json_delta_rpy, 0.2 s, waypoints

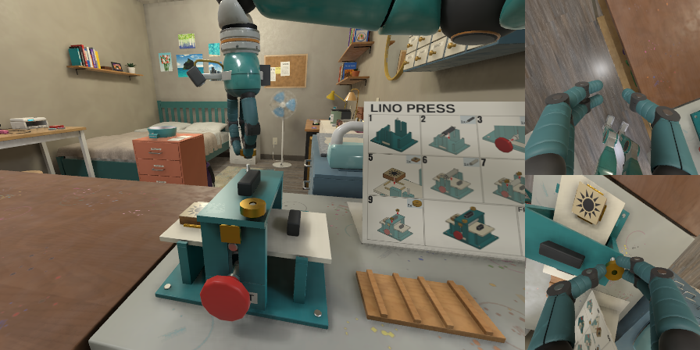R 539 -220 188, 3 -4 -100, 98 -21 3, 15, tips 0 -16 143, 12 13 145, -12 20 147. L 425 280 219, 38 17 -91, 41 -91 0, 27, tips 0 22 146, 12 -21 147, -12 -21 147. Base. Head -31 19. Camera 188 -47 269, 82 -48 -32, -51 -86 0

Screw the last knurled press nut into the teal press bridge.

{"right": {"position": {"x": -1.7, "y": 1.0, "z": -6.0}, "rotation": {"roll": -0.1, "pitch": -0.1, "yaw": 0.0}, "grip": 0.01, "thumb": {"thumb_x": 0.0, "thumb_y": 28.1, "thumb_z": -15.0}, "index": {"index_x": 0.0, "index_y": -17.0, "index_z": -7.3}, "middle": {"middle_x": 0.0, "middle_y": -32.3, "middle_z": -15.1}}, "left": {"position": {"x": -0.1, "y": 0.4, "z": 0.5}, "rotation": {"roll": -0.1, "pitch": 0.4, "yaw": -0.2}, "thumb": {"thumb_x": 0.0, "thumb_y": -0.6, "thumb_z": -0.4}, "index": {"index_x": 0.0, "index_y": -0.1, "index_z": -0.1}, "middle": {"middle_x": 0.0, "middle_y": 0.4, "middle_z": -0.4}}, "base": {"forward": 0.3, "left": -0.4, "turn_left": 0.0}, "head": {"pan": 0.1, "tilt": 0.0}}
